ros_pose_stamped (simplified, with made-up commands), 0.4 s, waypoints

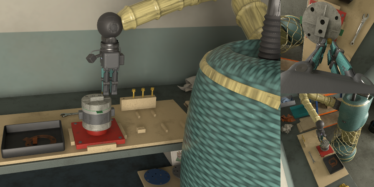R 643 -64 179, 1 1 -100, 89 -46 1, 14. Base. Camera -247 658 642, 66 -65 -38, -69 -72 3
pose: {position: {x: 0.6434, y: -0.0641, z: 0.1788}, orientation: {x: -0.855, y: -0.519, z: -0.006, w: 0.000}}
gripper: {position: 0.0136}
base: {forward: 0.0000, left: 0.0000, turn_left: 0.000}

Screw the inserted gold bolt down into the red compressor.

pose: {position: {x: 0.6558, y: -0.0665, z: 0.1796}, orientation: {x: -0.679, y: -0.734, z: -0.002, w: 0.001}}
gripper: {position: 0.0289}
base: {forward: 0.0000, left: 0.0001, turn_left: 0.000}
